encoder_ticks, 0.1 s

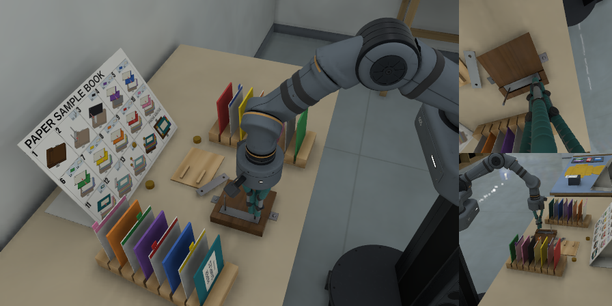R joints -82 82 57 81 -14 48 71, 527 148 63, 1 -1 -100, -99 -13 -1, 3. Torso joints 856. Base. Camera 514 709 832, 9 -69 -72, -99 -13 0
1118,2983,2699,2973,1894,2589,2853,3,856,0,0,2048

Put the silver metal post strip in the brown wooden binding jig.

1117,2981,2684,2978,1882,2600,2858,0,856,0,0,2048
